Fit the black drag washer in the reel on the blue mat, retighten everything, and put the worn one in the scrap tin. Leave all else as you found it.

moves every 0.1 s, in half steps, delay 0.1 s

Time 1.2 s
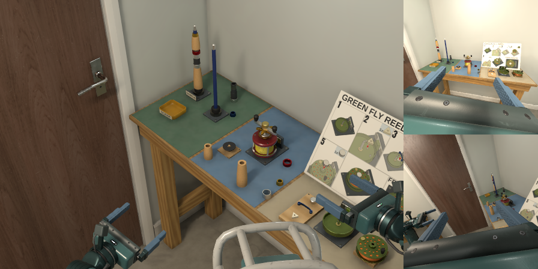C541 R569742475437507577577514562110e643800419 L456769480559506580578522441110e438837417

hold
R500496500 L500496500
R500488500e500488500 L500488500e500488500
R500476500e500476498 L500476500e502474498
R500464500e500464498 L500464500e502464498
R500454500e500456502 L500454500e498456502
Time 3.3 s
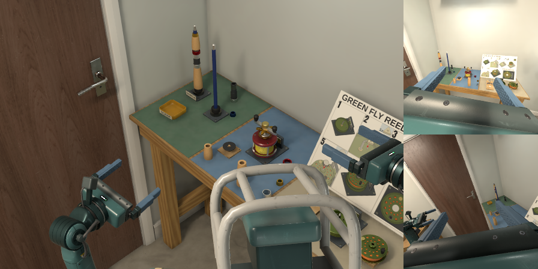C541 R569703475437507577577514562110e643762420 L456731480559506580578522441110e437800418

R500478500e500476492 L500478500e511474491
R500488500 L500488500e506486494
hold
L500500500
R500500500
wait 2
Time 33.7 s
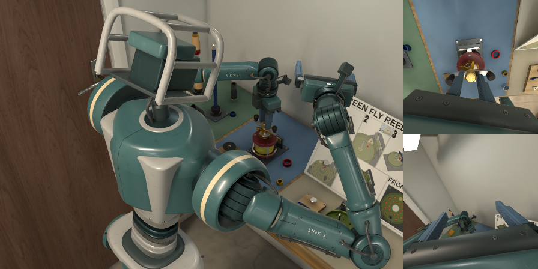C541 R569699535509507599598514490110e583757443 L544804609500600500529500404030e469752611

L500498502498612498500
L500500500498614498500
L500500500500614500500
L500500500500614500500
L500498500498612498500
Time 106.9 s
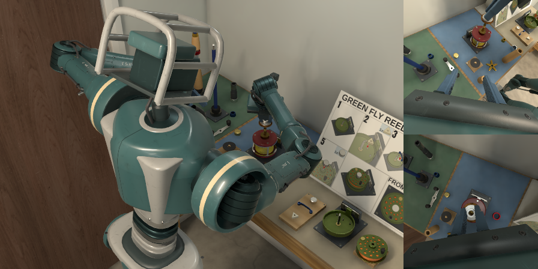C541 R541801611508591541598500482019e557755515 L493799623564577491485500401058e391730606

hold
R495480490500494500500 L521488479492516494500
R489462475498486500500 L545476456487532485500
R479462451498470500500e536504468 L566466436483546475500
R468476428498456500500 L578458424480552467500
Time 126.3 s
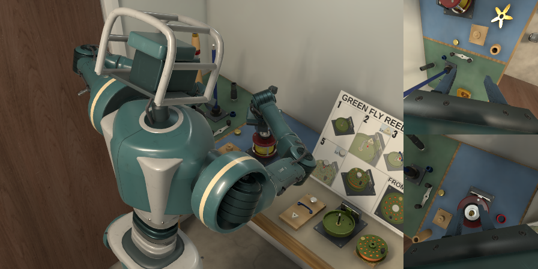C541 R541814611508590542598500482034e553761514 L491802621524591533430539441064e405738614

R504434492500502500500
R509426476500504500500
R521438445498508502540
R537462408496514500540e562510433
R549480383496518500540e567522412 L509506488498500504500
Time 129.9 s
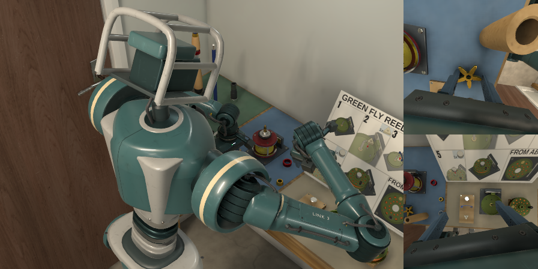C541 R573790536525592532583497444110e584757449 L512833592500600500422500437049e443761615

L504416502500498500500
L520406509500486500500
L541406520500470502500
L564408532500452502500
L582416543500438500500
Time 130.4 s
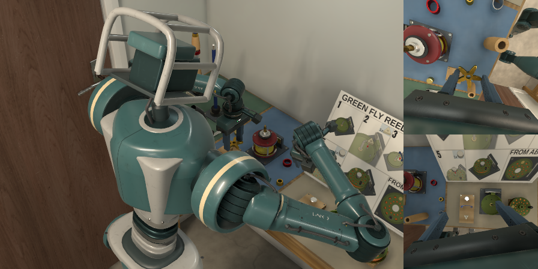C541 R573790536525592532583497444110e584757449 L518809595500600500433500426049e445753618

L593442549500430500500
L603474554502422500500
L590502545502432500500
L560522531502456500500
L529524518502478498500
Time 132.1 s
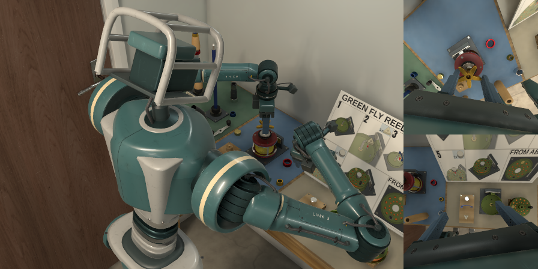C541 R573790536525592532583497444110e584757449 L543806608500600500495500400049e468752612

L500518500
L500514500
hold
hold
hold
L498504500500530500500
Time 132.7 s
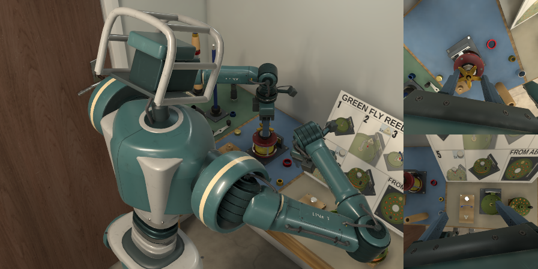C541 R573790536525592532583497444110e584757449 L544809608500600500495500400049e468753611

L496504500500558500500
L496504500500572500500
L496504502500572500500
L496504502498574500500
L498504502498568500513
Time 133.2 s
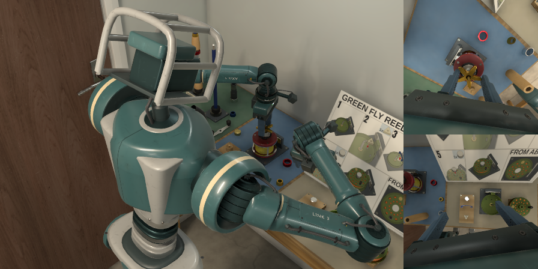C541 R573790536525592532583497444110e584757449 L543809608500600500450500413049e468752612

L498504502500544500500
hold
hold
L500500496498500500500
L505500480
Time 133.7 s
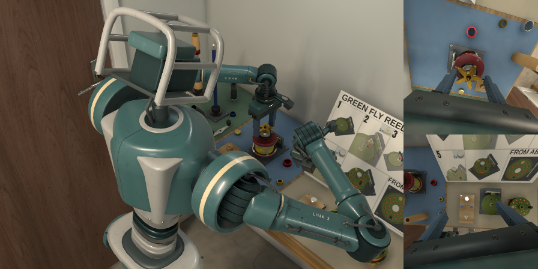C541 R573790536525592532583497444110e584757449 L543810609500600501425500434062e468751613

L510498463
L505498454
L490500455
L476500463
L465500474
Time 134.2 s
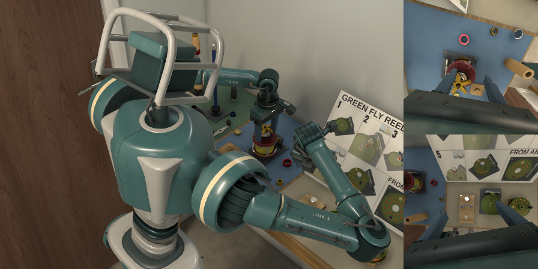C541 R573790536525592532583497444110e584757449 L543809600500600500425500434062e469752612

L457500488
L456500502
L459502518
L468502530
L480500541
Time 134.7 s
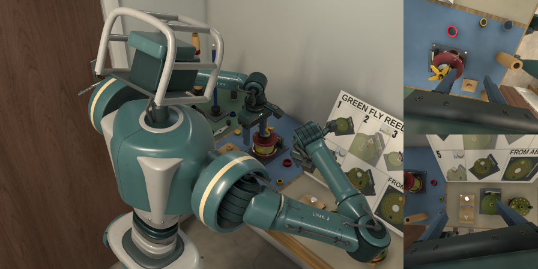C541 R573790536525592532583497444110e584757449 L533809598500600500425500434062e459752615

L495500546
L512500545
L524500535
L535500524
L543500512
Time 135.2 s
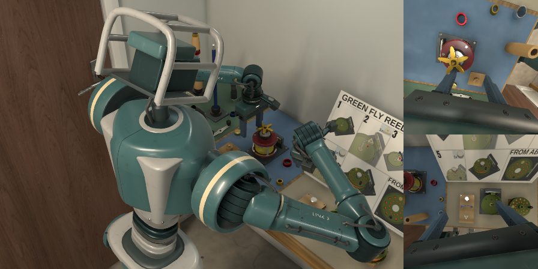C541 R573790536525592532583497444110e584757449 L533810609500600499425499434062e458751616

L544500496
L541500482
L532500470
L520500461
L504500456
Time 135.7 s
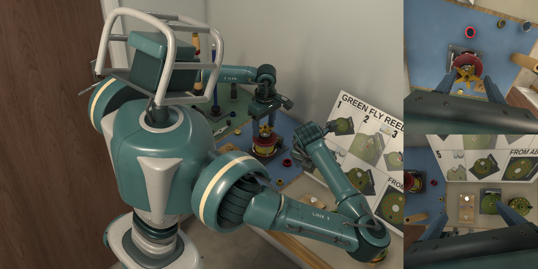C541 R573790536525592532583497444110e584757449 L543810607500600500425500434062e468751612

L488502457
L474502462
L466500472
L459500488
L456500504
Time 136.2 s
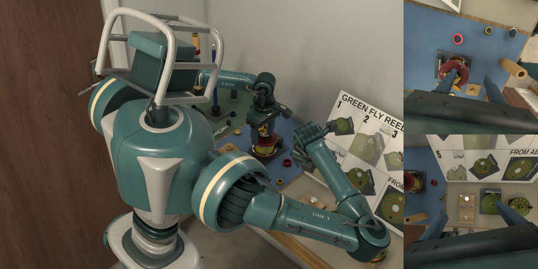C541 R573790536525592532583497444110e584757449 L539810597500600500425500434062e466752613

L459502518
L468500530
L482500539
L493500546
L510500545
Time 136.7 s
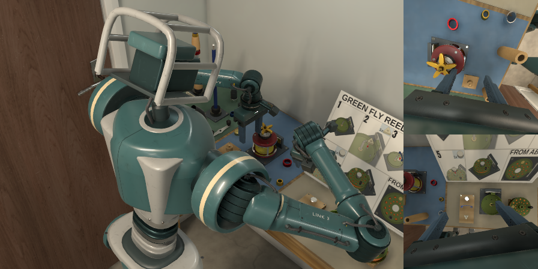C541 R573790536525592532583497444110e584757449 L530810602500600499425500434062e456752616

L524500537
L537500526
L543500512
L544500496
L541500484
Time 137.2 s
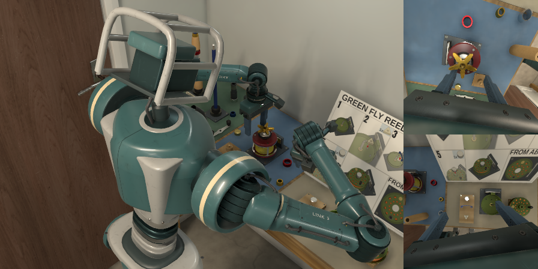C541 R573790536525592532583497444110e584757449 L537810610500600499425499434062e462751615

L525500487
hold
hold
hold
hold
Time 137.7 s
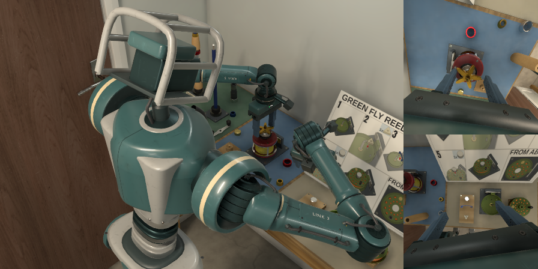C541 R573790536525592532583497444110e584757449 L542810608500600500425500434062e468751613

L507502482
L512502465
L505500454
L490500455
L476500463
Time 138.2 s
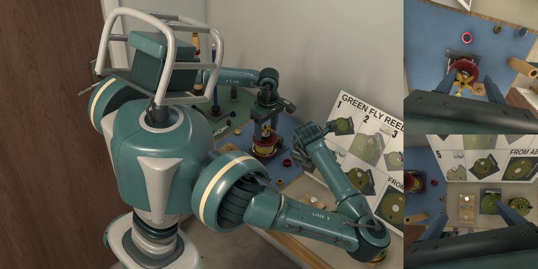C541 R573790536525592532583497444110e584757449 L544810602500600500425500434062e469752612

L465500474
L457500490
L454500501
L459500518
L470500530
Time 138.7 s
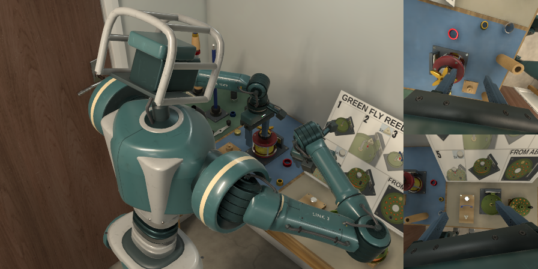C541 R573790536525592532583497444110e584757449 L534810597500600500425500434062e461752614

L482500541
L495502546
L512500545
L526500538
L537500524
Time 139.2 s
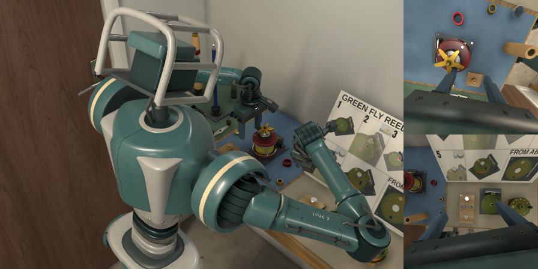C541 R573790536525592532583497444110e584757449 L531810607500600499425499434062e457751616

L543500510
L544500494
L541500480
L532500468
L520500459
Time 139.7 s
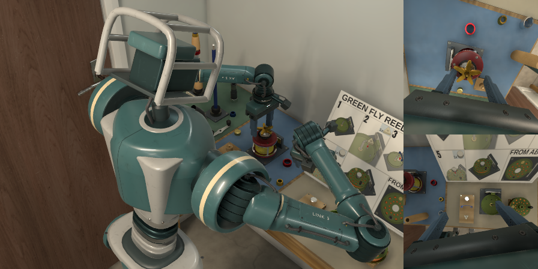C541 R573790536525592532583497444110e584757449 L541810609500600499425499434062e467751613

L502500456
L486502457
L472502466
L463500476500500500500
L457500490
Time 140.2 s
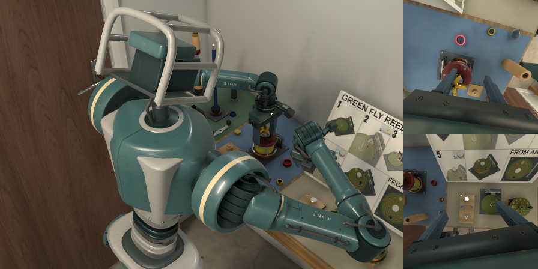C541 R573790536525592532583497444110e584757449 L541811598500600500425500434062e467752612

L456500504
L461502520
L470500532
L482500541
L497500546
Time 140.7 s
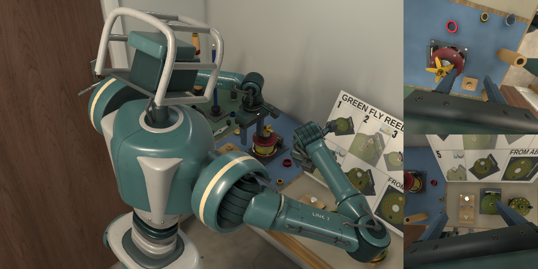C541 R573790536525592532583497444110e584757449 L531811600500600500425500434062e457752616

L514500543
L528500536
L539500522
L541500510
L536500500
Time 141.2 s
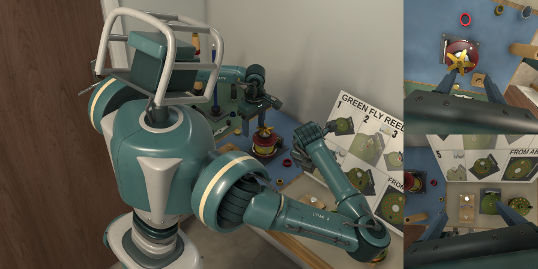C541 R573790536525592532583497444110e584757449 L535811610500600500425500434062e460751615

L526500495
L518500493
L517500489
hold
hold
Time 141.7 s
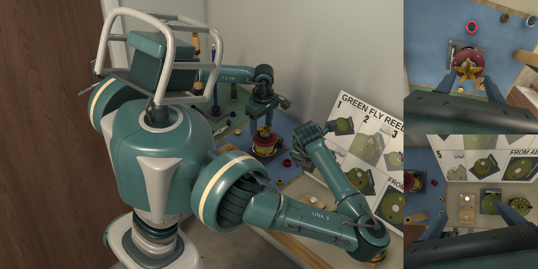C541 R573790536525592532583497444110e584757449 L540811610499600500426500433062e466751613

hold
L496486494
L488470499498502498500
L486442505500494496500
L483428515504482492474
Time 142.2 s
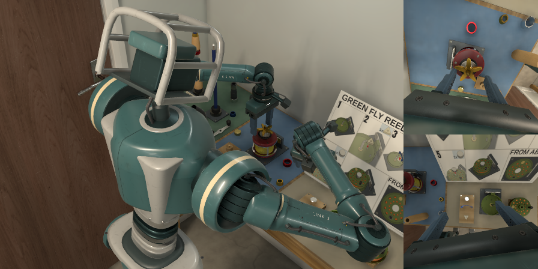C541 R573790536524592532583497444110e584757449 L540808610500600500426500433062e465750614

L470450534511458485500
L453480551515432477500
L445498559514420473500
L443506559510416470500
L441520559499414474500
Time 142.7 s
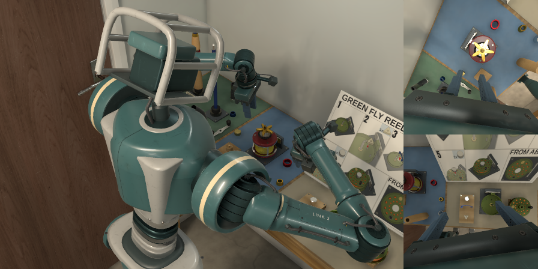C541 R573790536525592532583497444110e584757449 L530798620514598513464517408036e448746619

L439534557489414481500
L437554553478416497500
L435572548469420510500
L440582541469428518500
L448584531473438521500
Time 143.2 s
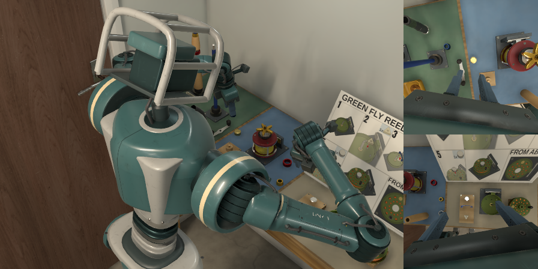C541 R573790536525592532583497444110e584757449 L514809635512599512541506409036e433750619

L467574518483462513500
L488558507494486506500
L498530500
hold
hold
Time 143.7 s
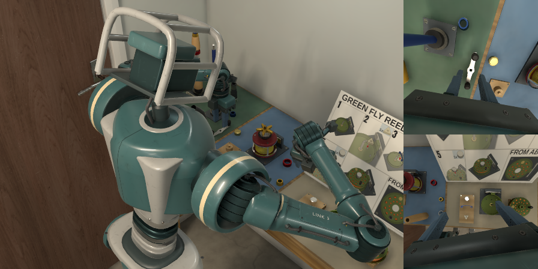C541 R573790536525592532583497444110e584757449 L507826640500600499566500425036e437756617

hold
L500522500
L500544500
L498548500500502500500
L500538500
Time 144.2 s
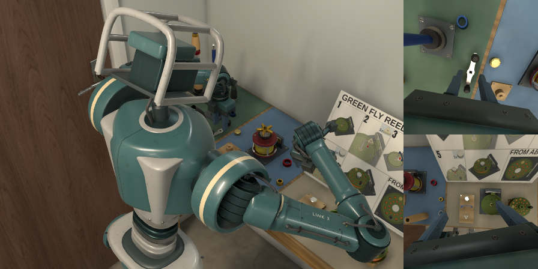C541 R573790536525592532583497444110e584757449 L507831640500600500566500425036e437758616

L500520500
hold
L500500500
hold
L500500500500500500464
hold
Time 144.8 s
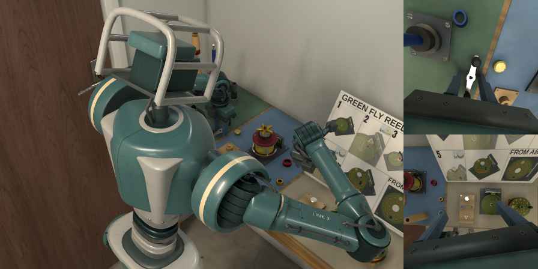C541 R573790536525592532583497444110e584757449 L507836640500600500565500424035e438760615

hold
hold
hold
hold
L500496500
L500474500
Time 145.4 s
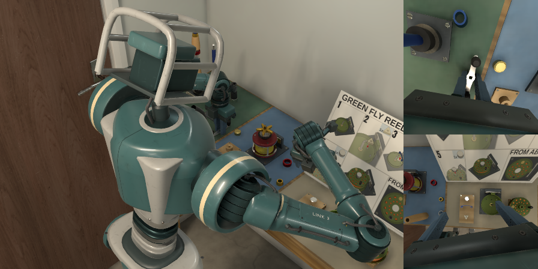C541 R573790536525592532583497444110e584757449 L507836640500600500565500424019e438760615

L500450500
L502428498
L506418494500506500500
L523416483500528500500
L544416466498552500500
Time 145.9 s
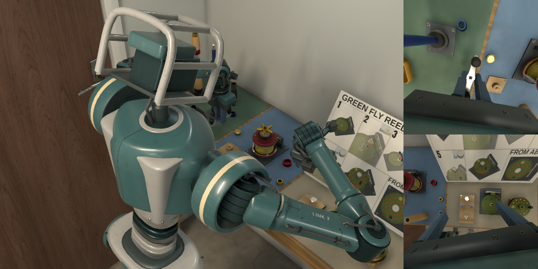C541 R573790536525592532583497444110e584757449 L507819639501600501562500422019e436755617

L559420453498570500500
L567428448500578500500
L569444446500582500500
L569462444498584500500
L567480446498584500500
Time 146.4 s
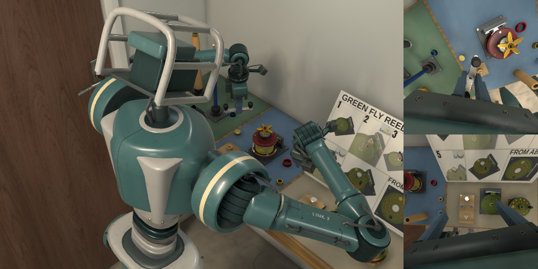C541 R573790536525592532583497444110e584757449 L522802627500600500506500400019e447749619

L569492446500584500500
L569500446500582498500
L565506448500578498500
L546516463500558498500
L525524479500532500500
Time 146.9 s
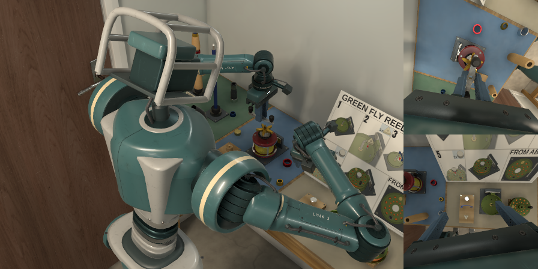C541 R573790536525592532583497444110e584757449 L542800611500600500431500428019e465748615

L510518493498514500500
L504506496
hold
hold
L500506500
L500512500
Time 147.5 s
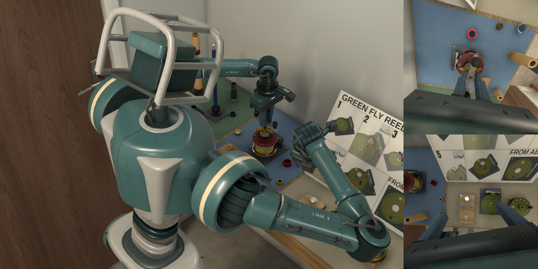C541 R573790536525592532583497444110e584757449 L544803609500600500424500435019e469749613

L500516500
L500514500
L500508500
hold
hold
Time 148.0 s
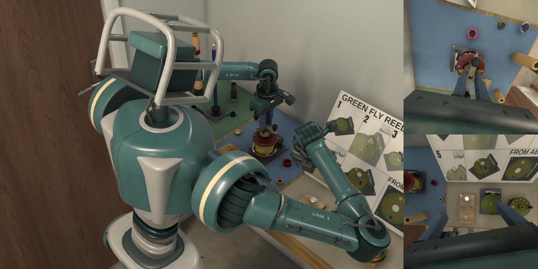C541 R573790536525592532583497444110e584757449 L544806609500600500425500434019e469750612

L500506500
L500510500
L500508500
L500504500
hold
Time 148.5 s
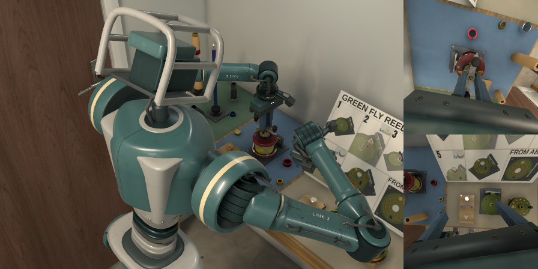C541 R573790536525592532583497444110e584757449 L544808609500600500425500434019e469751612

hold
L500502500500500500517
hold
hold
hold
L500484500
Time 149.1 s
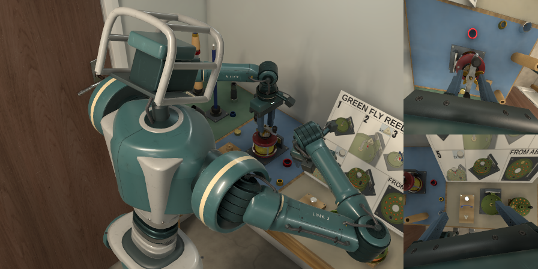C541 R573790536525592532583497444110e584757449 L544808609500600500425500434036e469751612

L500458500
L498438506502488498500
L493434512504468494500
L487448521507446490495
L482472529509426486500
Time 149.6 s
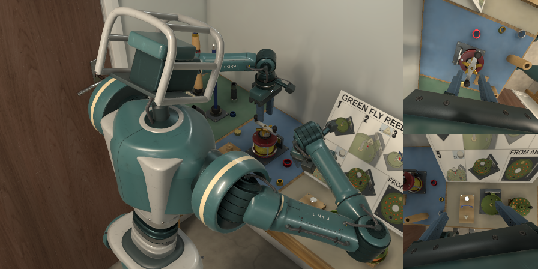C541 R573790536525592532583497444110e584757449 L543795611503600502436504423035e467746614

L480492531507414482500
L480500531505414478500
L480502533503412476500
L478504533499412476500
L478506533495414478500
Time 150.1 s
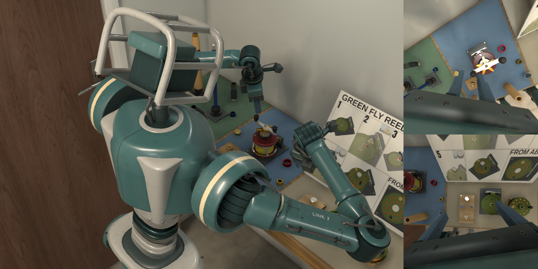C541 R573790536525592532583497444110e584757449 L537793620516598514511512401031e455748618

L478512531491414477500
L476522531487412479500
L474528531483412483500
L474536529478412491500
L474546527476414497500
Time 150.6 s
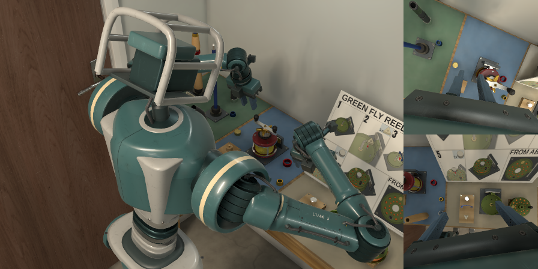C541 R573790536525592532583497444110e584757449 L531798628521596518580494440031e445753618

L473556524474414503500
L471566524473414509500
L471570522475418513500
L473574521479422515500
L479572515485440513500
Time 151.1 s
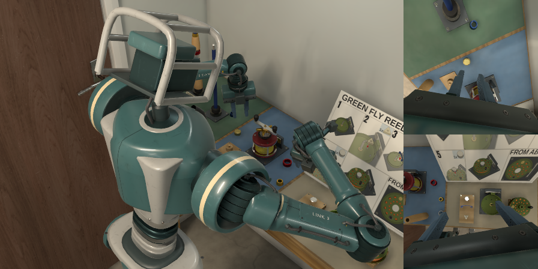C541 R573790536525592532583497444110e584757449 L524815635506600505598494516031e447759615

L490564505492470508500
L496542502
L500518500
L500504500
L500500500502500500500
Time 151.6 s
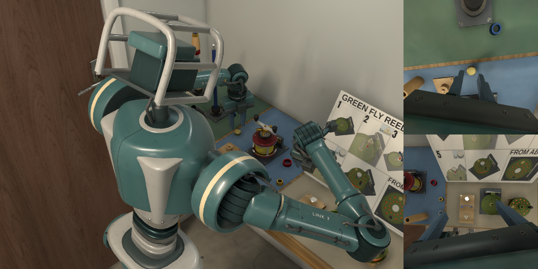C541 R573790536525592532583497444110e584757449 L522827636500600499593500536031e451764612

hold
hold
L502518502
L502534502
L502540500
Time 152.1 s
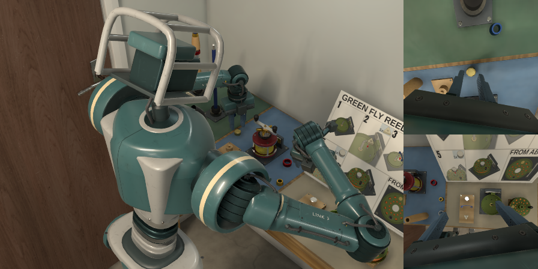C541 R573790536525592532583497444110e584757449 L522829636500600500593500536031e451765612

L500532500
L500520500
hold
hold
hold
L500500500500500500469
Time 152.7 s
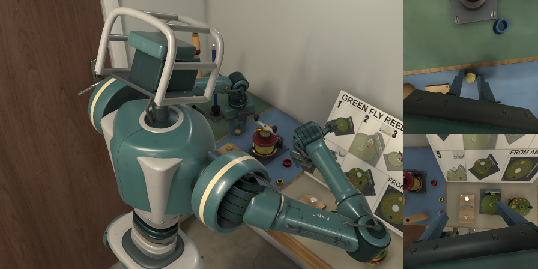C541 R573790536525592532583497444110e584757449 L522835637500600500593500536031e452767610

hold
hold
hold
L500486500
L500460500
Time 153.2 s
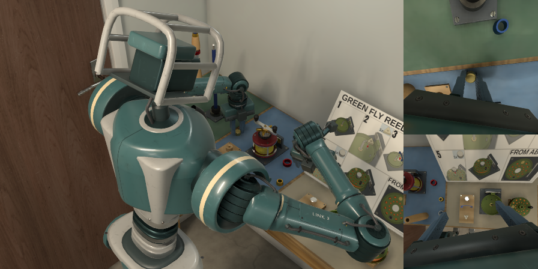C541 R573790536525592532583497444110e584757449 L522835636500600500593500536022e452767610

L500436500
L502422498
L509410490500492500500
L519404479498480502500
L530402466498468502500
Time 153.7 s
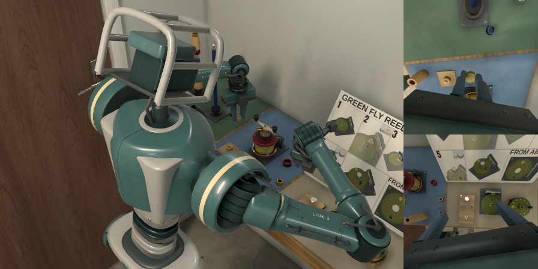C541 R573790536525592532583497444110e584757449 L523815635501600501591499540022e450761614

L539400454500458502500
L550412439500446502500
L560438425500434500500
L565476420500428500500
L562510423500432502500
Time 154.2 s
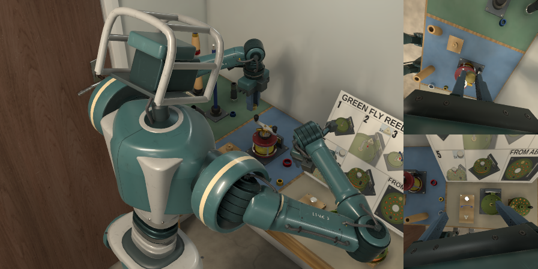C541 R573790536525592532583497444110e584757449 L536794619501600500562500579022e461756613

L547536443500448502500
L522546473500474500500
L504540494
hold
L500504500
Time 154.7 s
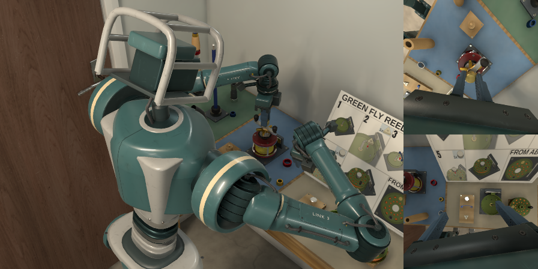C541 R573790536525592532583497444110e584757449 L543802610500600499535501594022e470761607

hold
hold
L500502502
L500504502
L498508502
L498512500
